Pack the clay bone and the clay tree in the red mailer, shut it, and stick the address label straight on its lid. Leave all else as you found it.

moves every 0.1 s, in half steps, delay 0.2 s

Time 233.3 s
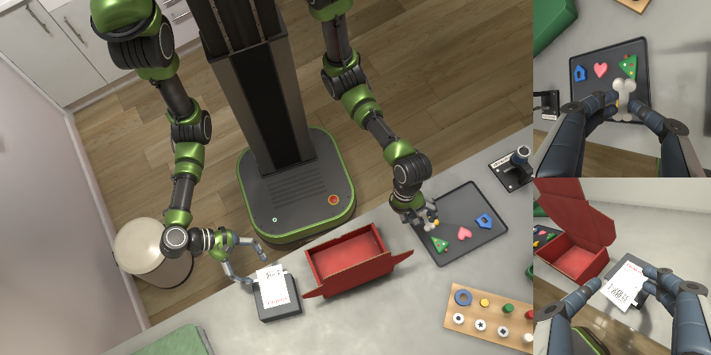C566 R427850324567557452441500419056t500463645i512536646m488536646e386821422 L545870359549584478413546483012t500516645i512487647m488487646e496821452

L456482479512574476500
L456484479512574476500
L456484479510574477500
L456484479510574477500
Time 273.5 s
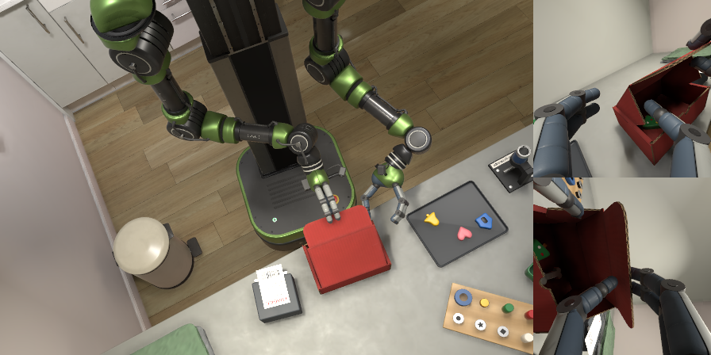C566 R483846356531503405501400497011t500485646i512514647m488514647e382822429 L518853356469511405416545532061t500540645i512462647m488461647e491822460

L507478424461568426500
L491484419462570428500
L475494418464572430500
L461502419465574431500
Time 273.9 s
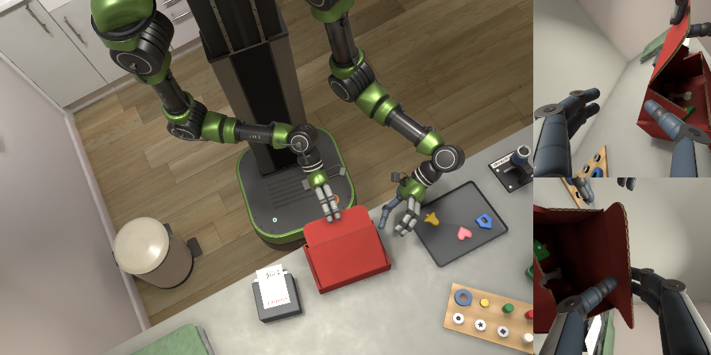C566 R483846356531503405501400497011t500485646i512514646m488514647e382822429 L521849345439510422460581542061t500540645i512462647m488461647e506819443

L444514424467576434500
L434522430470578435500
L423532436470580435500
L418540442471580436500
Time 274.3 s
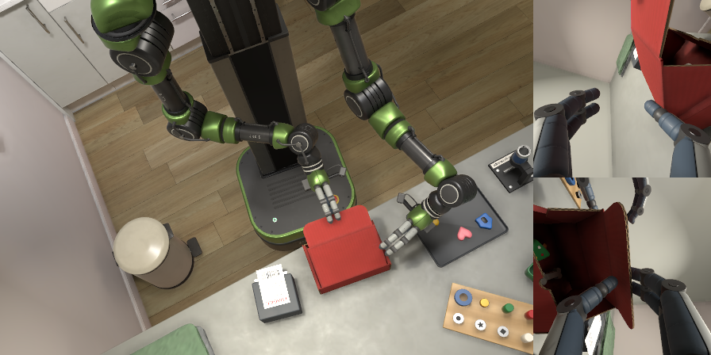C566 R483846356531503405501400497011t500485646i512514646m488514647e382822429 L514850332417526451512595530062t500540645i512462647m488461647e512813425

L414548447472578438500
L417550455475574444500
Ri500498500 L431548470480560455500
L449542483486542468500
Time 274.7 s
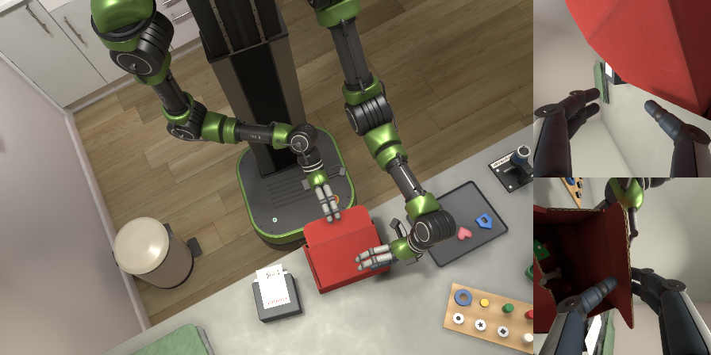C566 R483846356531503405501400497011t500485646i512514646m488514647e382822429 L501858322416552485553585498062t500540645i512462647m488461647e508807411

L469536499491524482500
L484530505495510491500
L493524508
L498516507
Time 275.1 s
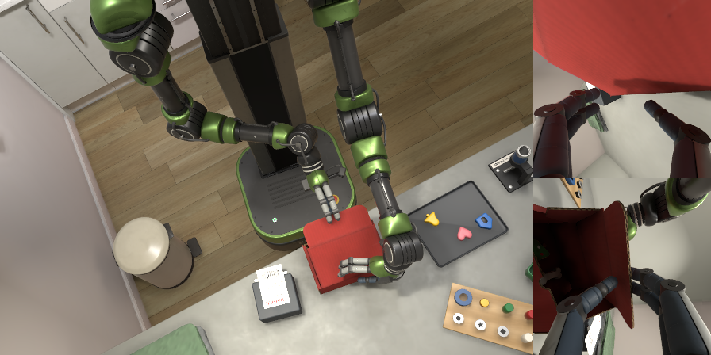C566 R483846356531503405501400497011t500485646i512513647m488514647e382822429 L493866320425566500564573477062t500540645i512462647m488461647e504806408

hold
L498502504
hold
hold
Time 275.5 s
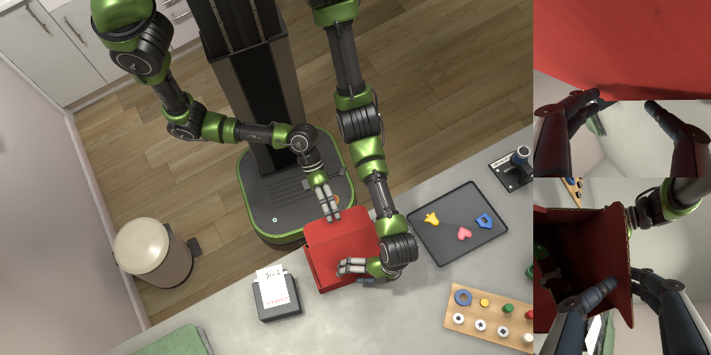C566 R483846356531503405501400497011t500485646i512513647m488514647e382822429 L492869321426567500565572477062t500540645i512462647m488461647e504806408

Rt500505500i500499500m500494500
hold
R500498500497500500500t500506500m500494500 L498498504503500500500
R500498500494500499500t500506500m500500499 L496498505504500502500
R499498498490500497500t500502499i500498499m500496498 L496498505504500502500
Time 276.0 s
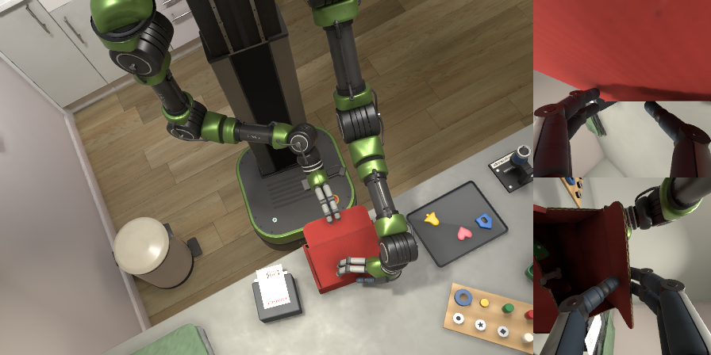C566 R483846356531503405501400497005t500489646i512513647m488511648e382822429 L492869321426567500565572477062t500540645i512462647m488461647e503806408

R497502500485498494500t500508495i500492497m500490496 L496498505504500502500
R494508499478496491500t500515491i500485494m500482493 Li500499500
R493516500470494490500t500520488i500483492m500480490 L499498506
R494522502469494489500t500518490 L499498506500498500500
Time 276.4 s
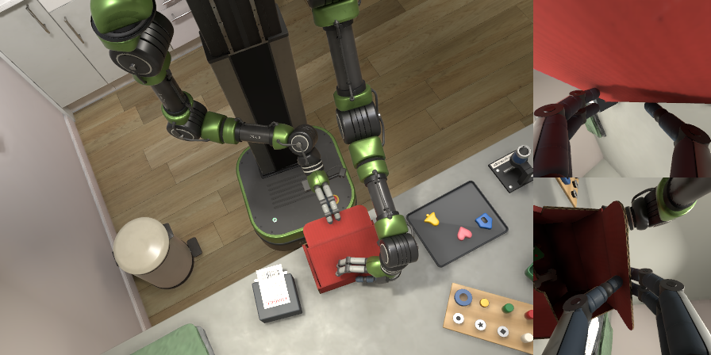C566 R483846355532497405499400503000t500493644i512511646m488510647e381822429 L492869321425566502564574479062t500540645i512462647m488461647e504805408

R494528502469494489500
R497532502471496489500m500481491 L500500503500496500500
R498534501473498491500i500484493
R500534500473500491500 L501500504
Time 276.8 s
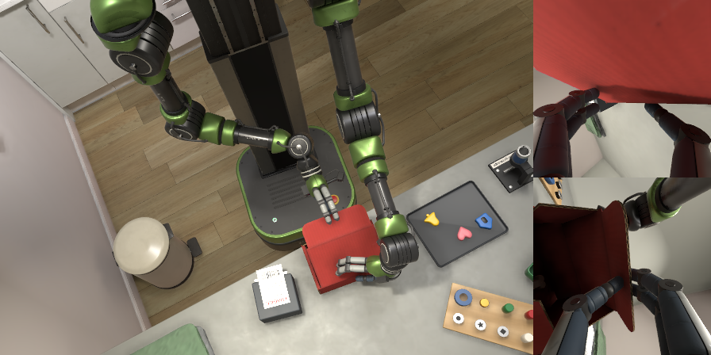C566 R482849356534478409492403521000t500495643i512510646m488509647e381821429 L492869322425566501564574479062t500541645i512461647m488461647e504806408

R500534497475500491500 L501500504502496499500
R504532495481498492500
R504530492488498494500 Lt500498500
R503528490496500498500 L499502506501498502500
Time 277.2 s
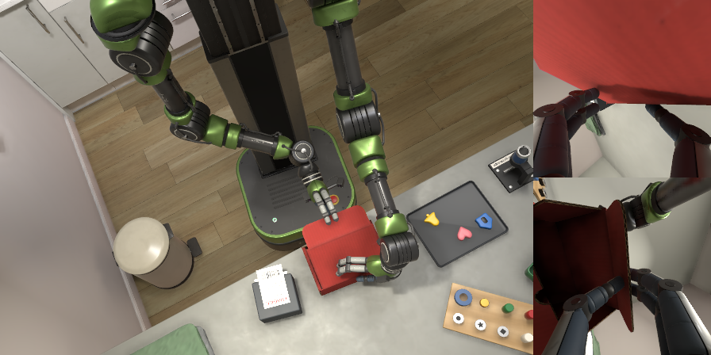C566 R482854356532462413487408536000t500495643i512510646m488509647e387822428 L492868321425566499565573480063t500542645i512461647m488461647e504806409

R503524488 Lt500497500
R504518489504502502500
R503514490507500502500
Lt500497500
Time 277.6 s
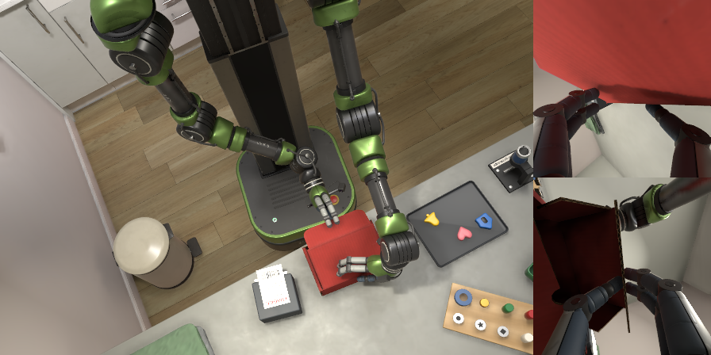C566 R482859355532458415485409539000t500495643i512509645m488509646e390822427 L493868321425566498565573481063t500541645i512461647m488461647e504806409

hold
Lt500496500
hold
hold
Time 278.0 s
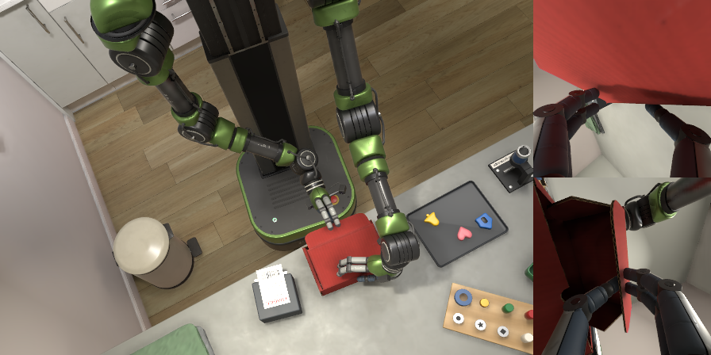C566 R483860354533460414486408537000t500494644i512509645m488509646e390822427 L493869321425566498565574481063t500541645i512461647m488461647e504806409

Rt500509495i500493497m500490496
R500504500503500500500t500501500i500499500m500499500 L496500505
R500506500507500502500t500499500i500501500m500501500 L498500504499500498500
R500508500511500504500t500498500i500503500m500503500 L498500501
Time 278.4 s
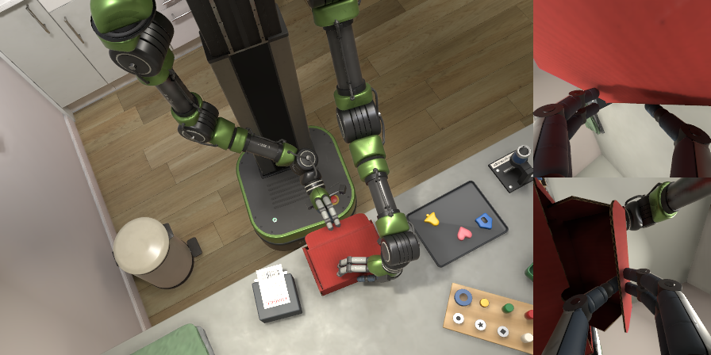C566 R483860354533461414486408537000t500493644i512509645m488509646e390822427 L493869321425566498565574481062t500541645i512461647m488461647e504806409

R500508500516502505500t500497500i500503500m500503500 L498500501497500500500
R500508497523502507500t500491500i500507500m500506499 L498500501497498500500
R502508496533500513500t500489501i500510500m500508499 L498500501
R501506494539500515500t500490501i500510500m500507499 L498500501500500500500
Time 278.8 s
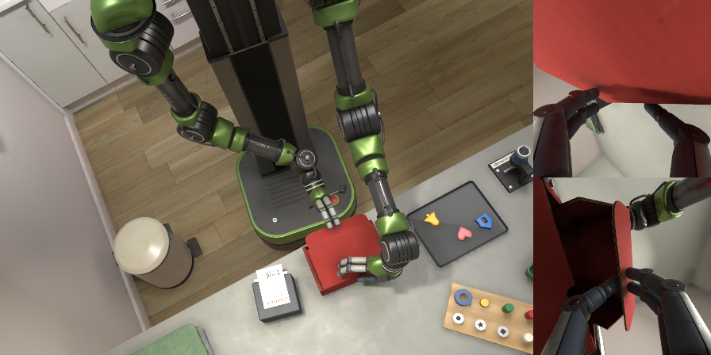C566 R483862354533467412488406531007t500490645i512515646m488515647e389822427 L493869321425566498565573480061t500540645i512461647m488461647e504807410

R501502494546500517500i500508500m500504499 L498498501
R502502496549500518500 L498498501503500500500
R502502496552500518500m500498500
R503502498555500519500i500499500m500497500 L498500504500500500500
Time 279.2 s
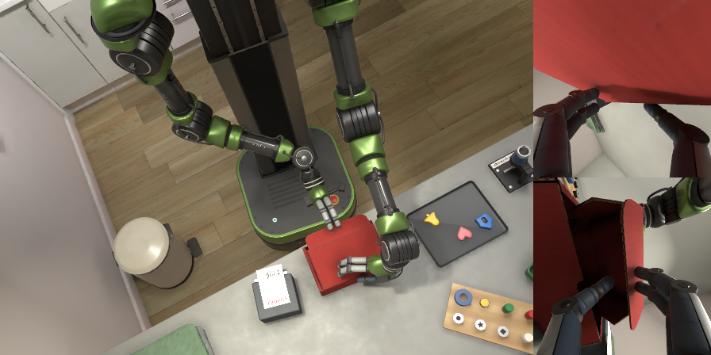C566 R483864353534491407497400509029t500479645i512526646m488525646e385822429 L493869321425566497565573480061t500539645i512461647m488461647e504806409

R503502500555498519500i500498500m500495500 L498500504499500498500t500499500
R503500500555498519500i500495500m500493500 L498500507496500498500
R503500500555498519500i500494501m500492500 L498500507496500498500i500501500
R504500502552498518500i500495500m500492499 L498500507496500498500
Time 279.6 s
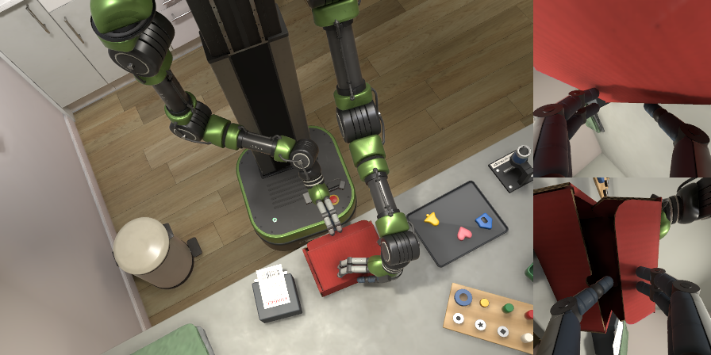C566 R483865352533522408508403479030t500479646i512526646m488526647e386822428 L493869321425567497566573480061t500539646i512461647m488461647e504807410

R502500503548500516500i500497500m500493499 L496502505496500498500
R503500500542500516500i500497500m500498500 L496502505495500496500
R501500502534500512500m500501500
R500498500525498509500m500502501 L498502504496500498500
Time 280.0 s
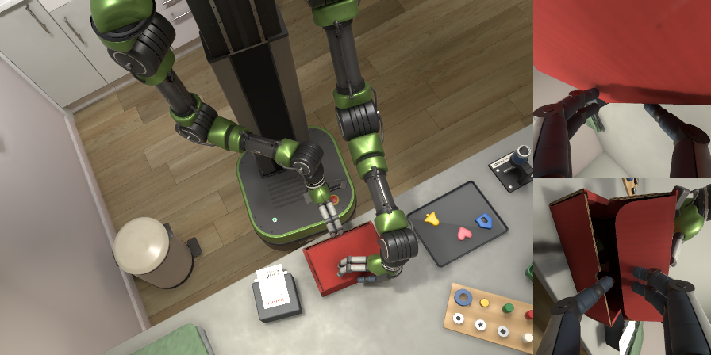C566 R483866353530550419518414453023t500479646i512521646m488518646e392821426 L493869321426567495566571478062t500540646i512461647m488461647e503808412

R501500502 L498500504t500499500
R500498500507500502500m500502501 Li500501500
hold
R500498500503500500500i500501501
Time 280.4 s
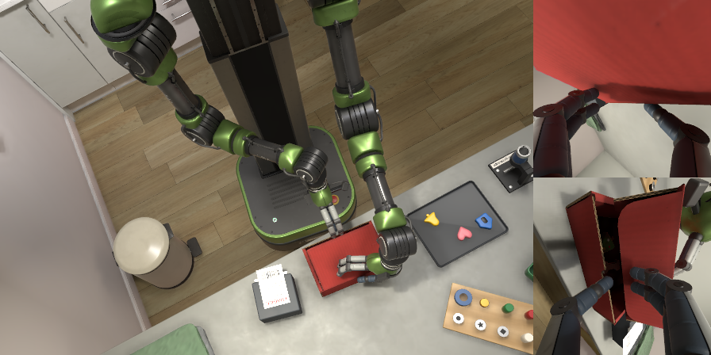C566 R483866353528562426522421442023t500479646i512519646m488519646e395821424 L493869321427568493567570476062t500539646i512460647m488461647e503809413

Rm500503501
Ri500502501
R501502502t500495500i500507501m500509500 Lt500500501
R501504502i500508500m500510500 L498502504497500500500t500500501
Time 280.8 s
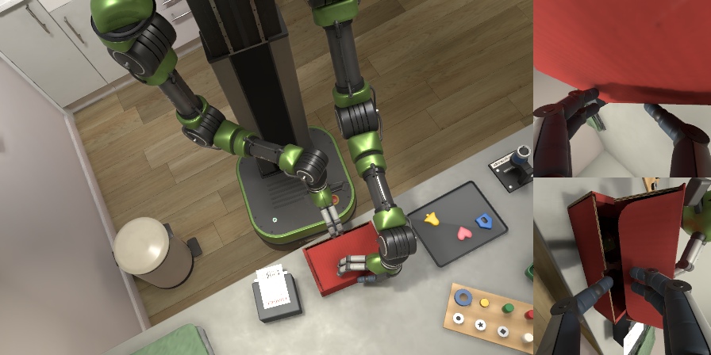C566 R483866353527563427522422441023t500479646i512519647m488519647e395821424 L493869321427568493567570476062t500540646i512460647m488461647e503809413

R500510503499500498500i500509500m500510500 L496502505493500498500t500500499
R498516504 L495504506488500494500t500500499
R496522508496500498500i500506501m500506501 L495506509484500492500i500502500
R496524508m500504501 L495506509480502490500
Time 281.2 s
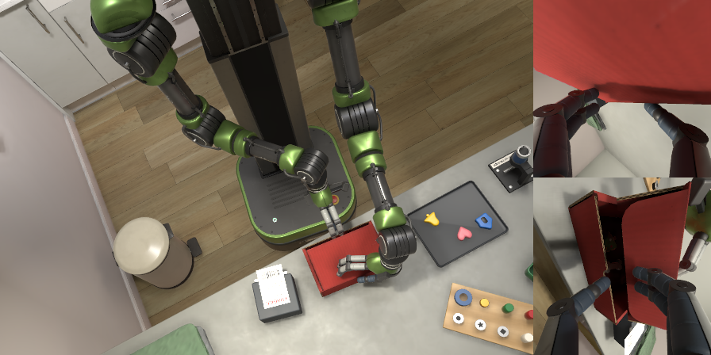C566 R483867353527562427522422442034t500474646i512525646m488526646e395821424 L493869321427568491568569475062t500540646i512460646m488461647e502810415

R496524508496500498500 L495506509478502491500
R496522508496500498500i500502501m500502501 L495508509478502491500
R498520507493498498500 L496508508478500491500i500504501
R499514506493498498500i500501500m500501501 L496508508481500492500
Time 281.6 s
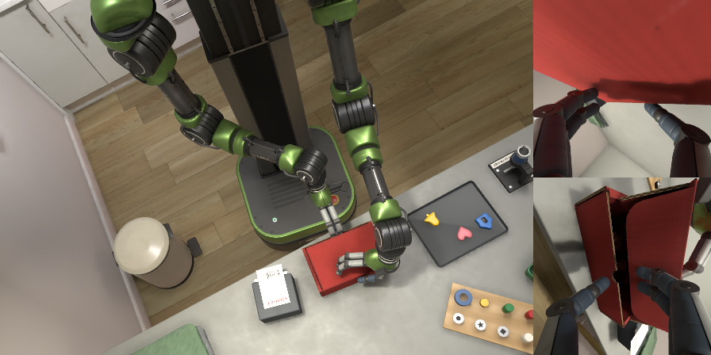C566 R482872355527560425521420443036t500474646i512527647m488528646e393821425 L493869322430570484570563467062t500540645i512459646m488461647e500813421

R499510506492500496500m500501501 L495508509481500492500
R498508504492500496500i500501500m500501501 L495508509482500493500i500505500
R498508504 L495508509484500492500i500505500
R500504503496500498500i500501501 L496508508488500494500i500505500
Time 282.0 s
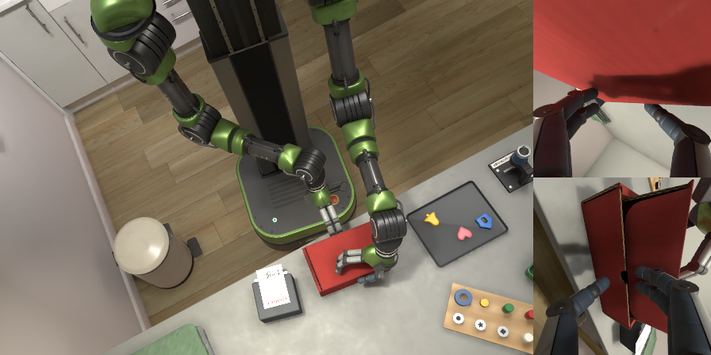C566 R482874356528557423520418447034t500474646i512526646m488525646e391821426 L492870322433570476573556461062t500540645i512459647m488461647e499816427

Li500505500
hold
R502498499 Li500506500
hold
